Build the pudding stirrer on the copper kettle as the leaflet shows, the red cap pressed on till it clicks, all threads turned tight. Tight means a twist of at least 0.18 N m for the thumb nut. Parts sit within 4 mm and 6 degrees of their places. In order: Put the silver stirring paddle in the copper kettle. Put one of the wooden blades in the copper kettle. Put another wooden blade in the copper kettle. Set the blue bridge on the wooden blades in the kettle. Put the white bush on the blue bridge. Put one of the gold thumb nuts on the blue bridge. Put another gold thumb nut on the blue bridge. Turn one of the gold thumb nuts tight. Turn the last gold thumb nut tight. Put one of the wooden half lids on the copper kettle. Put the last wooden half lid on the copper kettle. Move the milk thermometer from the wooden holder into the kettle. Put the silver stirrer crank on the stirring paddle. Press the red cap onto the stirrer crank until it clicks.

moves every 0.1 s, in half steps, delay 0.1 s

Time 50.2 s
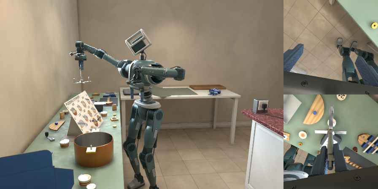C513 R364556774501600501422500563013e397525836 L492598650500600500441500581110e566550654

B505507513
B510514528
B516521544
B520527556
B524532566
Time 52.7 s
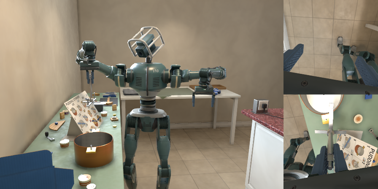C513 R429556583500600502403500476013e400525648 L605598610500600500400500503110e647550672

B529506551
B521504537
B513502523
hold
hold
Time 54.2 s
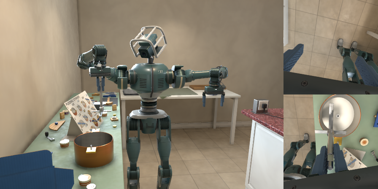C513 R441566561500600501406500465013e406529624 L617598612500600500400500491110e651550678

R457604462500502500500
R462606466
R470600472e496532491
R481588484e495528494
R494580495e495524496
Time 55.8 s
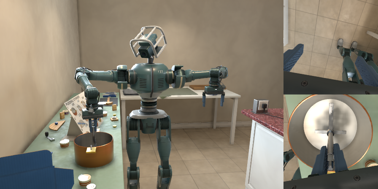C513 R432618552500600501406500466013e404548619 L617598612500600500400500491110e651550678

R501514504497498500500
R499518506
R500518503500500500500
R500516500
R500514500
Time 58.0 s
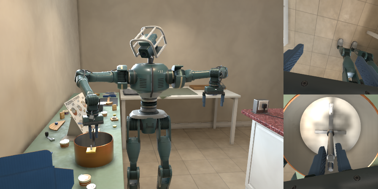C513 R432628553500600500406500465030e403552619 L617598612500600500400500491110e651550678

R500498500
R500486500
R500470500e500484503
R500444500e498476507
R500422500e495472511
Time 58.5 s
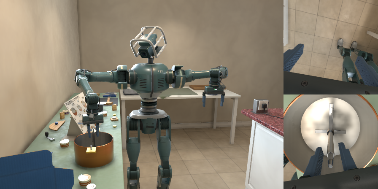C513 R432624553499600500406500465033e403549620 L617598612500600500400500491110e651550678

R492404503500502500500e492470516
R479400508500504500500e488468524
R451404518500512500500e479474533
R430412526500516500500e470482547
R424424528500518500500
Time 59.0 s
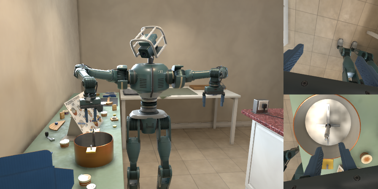C513 R425599556500600500404500471033e398542628 L617598612500600500400500491110e651550678

R433436527500516500500
R453454520500512500500
R471472511
R486488505501502502500
hold
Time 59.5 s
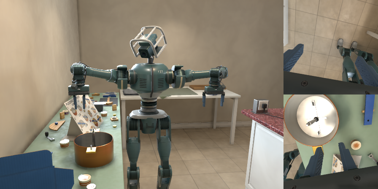C513 R412586561500600499402500480033e395541634 L617598612500600500400500491110e651550678

hold
hold
B498500496
B492499486
B482499472
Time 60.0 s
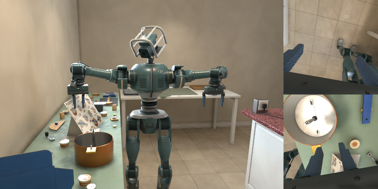C513 R410587563499600500402499482033e394541636 L616598611500600500400500492110e650550677

B473499457
B465499445
B460499434
B456499428
B454499424
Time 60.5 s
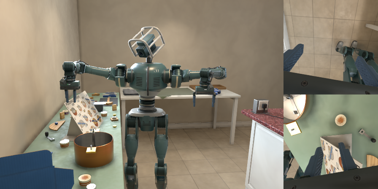C513 R385587606499600500400499502033e384541680 L596598610500600500401500513110e644550668

B453499424
B455500427
B459500433
B465499442
B472499454
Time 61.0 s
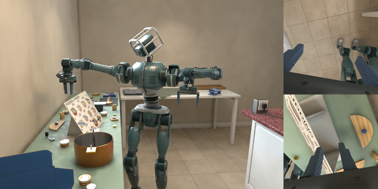C513 R367586664500600500404500527033e384541736 L572598616500600500407500537110e633550659

B481499468
B490499483
hold
hold
hold
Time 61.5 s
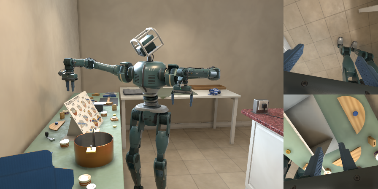C513 R365586678499600500406500533033e387541749 L567598617500600500410500543110e630550657

hold
hold
hold
hold
R494508508500500500512
R484520522
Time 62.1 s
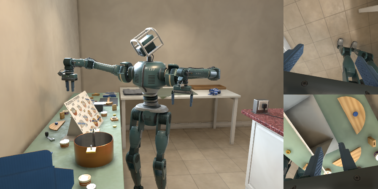C513 R364587678499600500406499533036e387541750 L567598617500600500410500543110e630550657

R471538542
R459554559
R449568574
R443576582
R439578587
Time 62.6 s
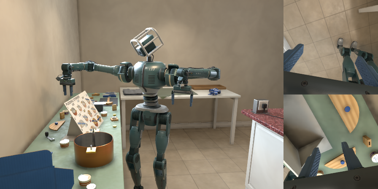C513 R353601694500600500406500533045e386550761 L567598617500600500410500543110e630550657

R439580587
R439580585500498500500
R441578586
R441578586
R439576585
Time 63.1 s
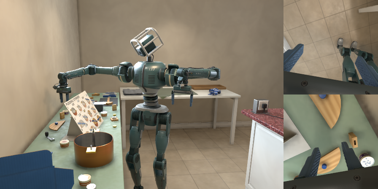C513 R338622716500600500405500532045e388558771 L567598617500600500410500543110e630550657

R444570578
R452560566
R468546545
R482532527
R492516509
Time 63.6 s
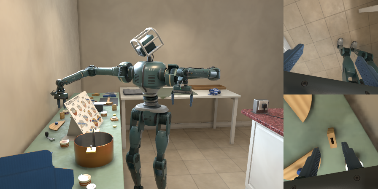C513 R327637731500600500405500532045e388560770 L567598617500600500410500543110e630550657

hold
R501500498
hold
R500502500
R501510498
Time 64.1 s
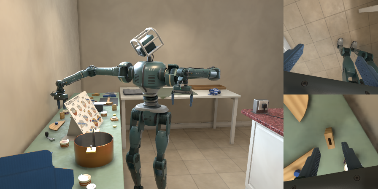C513 R327637732500600500405500532045e387560770 L567598617500600500410500543110e630550657

R502520496
R500528496
R499534497500502500500
R500538500
R500536500
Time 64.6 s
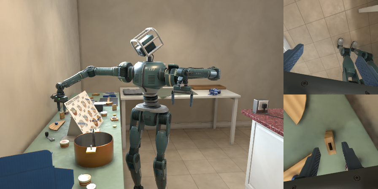C513 R327645731500600500406500533045e387561766 L567598617500600500410500543110e630550657

R500530500
R500524500
R500514500
hold
hold
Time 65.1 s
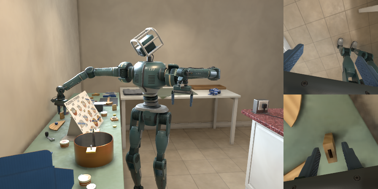C513 R327650731500600500406500533045e386562763 L567598617500600500410500543110e630550657

R500500500
R500500500500500500460 L500500500500500500460
R500500500500500500460 L500500500500500500460
R500500500500500500460 L500500500500500500460
R500500500500500500467 L500500500500500500460
L500500500500500500460
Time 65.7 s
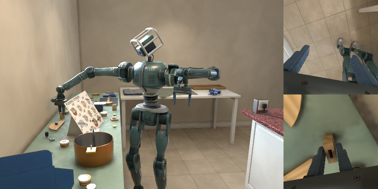C513 R327650731500600500406500533018e386562763 L567598617500600500410500543073e630550657

L500500500500500500468
hold
hold
hold
hold
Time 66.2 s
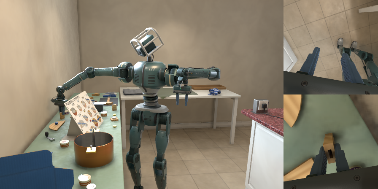C513 R327650731500600500406500533017e386562763 L567598617500600500410500543046e630550657

R500498500 L500500500500502500500
R500486500 L498502499500508500500
R500470500 L495506496500518500500
R501440498 L490512493500536500500
R503416497 L484516491500554500500
R514400493 L479520489500570500500
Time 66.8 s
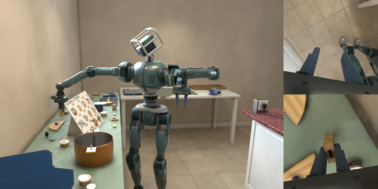C513 R327639730500600500406500533017e387560769 L565600616500600500423500563046e628549655

R528394486 L476522485500580500500
R548396475 L477524483500584500500
R564402467 L477526483500586500500
R578406461 L476526485500586500500
R584410458 L476524485500584500500
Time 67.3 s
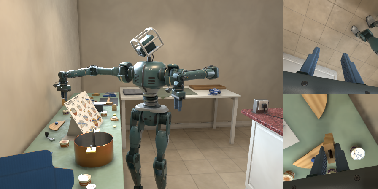C513 R340612724499600500406499533017e391560780 L558607612501600500486500599046e623547649

R589412455 L480522487502576501500
R589412455 L481520488501564503500
R589412455 L486514492499546502500
R590412454 L491508496500528500500
R593418451 L496502498500514500500
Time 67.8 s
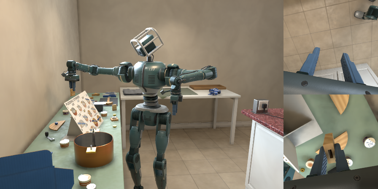C513 R362589713499600500406499533017e391559779 L554611610500600500536500593046e619547645

R598428449
R608448446
R613466444
R608484446
R595494452
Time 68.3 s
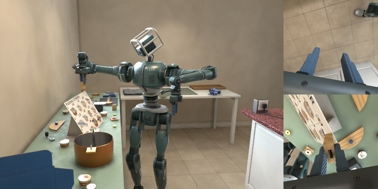C513 R389577700498600500406498533017e387552769 L554611610500600500538500593046e619547645

R571498465
R547500477e497482481
hold
R506500496
hold
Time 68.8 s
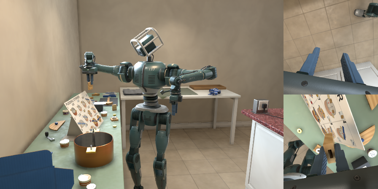C513 R399576695499600500406499533017e387549764 L554611610500600500538500593046e619547645

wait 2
E501500
E516500
E543500
E578500
E610500
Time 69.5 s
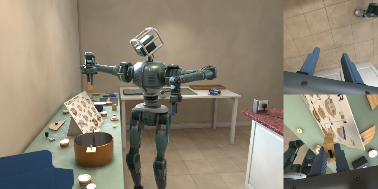C513 R399576695499600500406499533017e387549763 L554611610500600500538500593046e619547645

E633500
E644500
E640500
E621500
E591500
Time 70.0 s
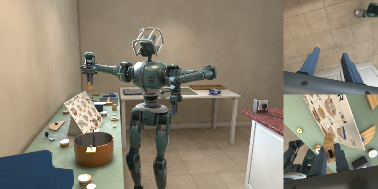C513 R399576695499600500406499533017e387549763 L554611610500600500538500593046e619547645

E555500
hold
hold
hold
hold
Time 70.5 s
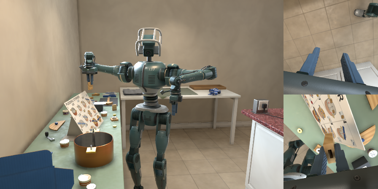C513 R399576695499600500406499533017e387549763 L554611610500600500538500593046e619547645

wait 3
B500500497
B499501492
B498501486
B497502480
B496502475
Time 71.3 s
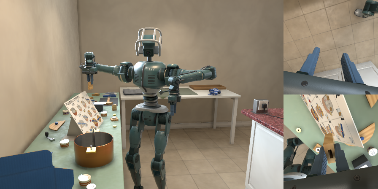C513 R399576700499600500407499537017e388549769 L550611609500600500541500591046e617547642

B494503470
B494503464
B493503459
B493504454
B491505449
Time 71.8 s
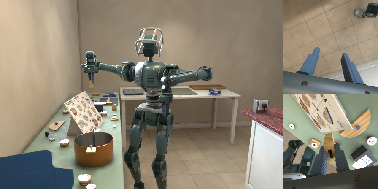C513 R398576718499600500413499549017e397549788 L536611608500600500553500585046e606547632

B491505444
B490505440
B490505436
B489506432
B488507429
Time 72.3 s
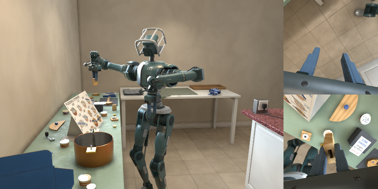C513 R402576749499600500426499567017e416549817 L512611611500600500570500571046e586547619

B488507425
B487507422
B487507419
B487508417
B487508415
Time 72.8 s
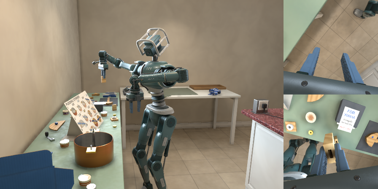C513 R419576789499600500450500587017e450549847 L481611624500600500589500546046e557547609

B486508414
B485508412
B485508411
B486509410
B486509410
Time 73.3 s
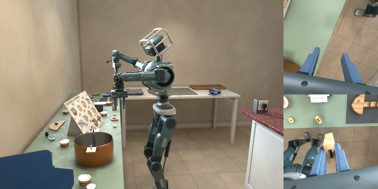C513 R445576820500600500477500597017e496549867 L457611644500600500598500518046e522547608

B486509410
B485508410
B485508411
B486508412
R500500498 B487508414
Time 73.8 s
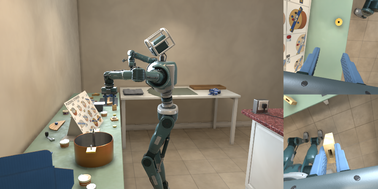C513 R483576843500600500509500600017e547549872 L438611673500600500599500486046e489547618

B487508415
B487507418
B487507420
B487507423
B488507426
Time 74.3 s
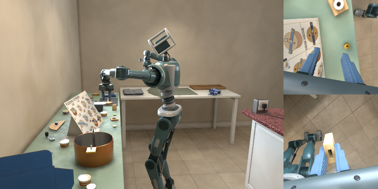C513 R523577853500600501538500592017e592549863 L430611704500600500590500457046e462547636

B489506430
B489506434
B489506438
B490505442
B492505446
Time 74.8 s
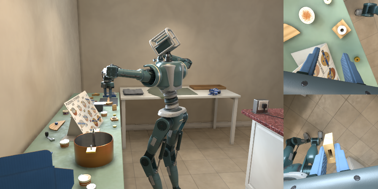C513 R556576852500600501559499581017e625549845 L430611729500600500578500437046e446547656

B492504451
B493504456
B494503461
B495503466
B495502472
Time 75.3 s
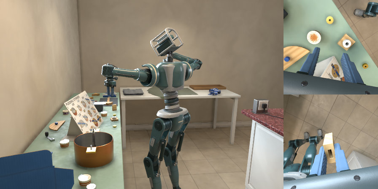C513 R577576848500600501571499571017e644549830 L433611745500600500567500426046e437547671

B496502477
B497501483
B498501488
B499501494
hold
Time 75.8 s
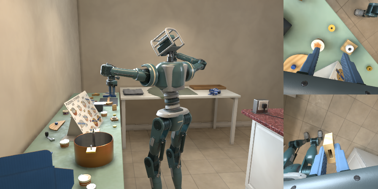C513 R584577845500600501575499567017e651549823 L435611751500600500563500422046e435547677

hold
hold
hold
L501506512
L501514524
